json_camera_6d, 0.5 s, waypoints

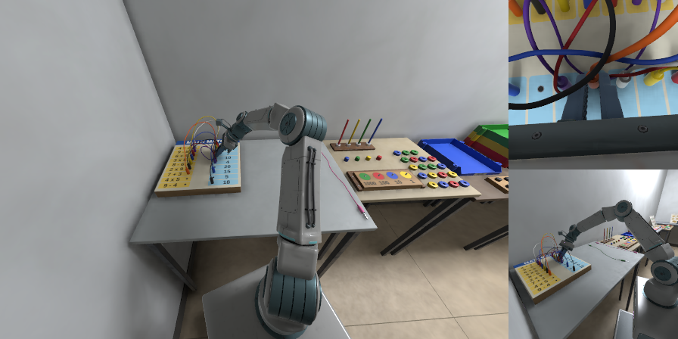R -186 -80 841, -67 57 47, -7 -68 73, 12. Base. Head -23 43. Camera 587, 0 -73 -68
{"arm": {"position": [-0.186, -0.080, 0.841], "rotation": [-0.736, -0.454, -0.502, -0.073, -0.684, 0.725], "gripper": 0.012}, "base": [0.000, 0.000, 0.000], "head": [-0.406, 0.749]}

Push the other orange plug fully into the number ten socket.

{"arm": {"position": [-0.186, -0.079, 0.842], "rotation": [-0.742, -0.449, -0.498, -0.073, -0.684, 0.726], "gripper": 0.027}, "base": [0.000, 0.000, 0.000], "head": [-0.406, 0.749]}
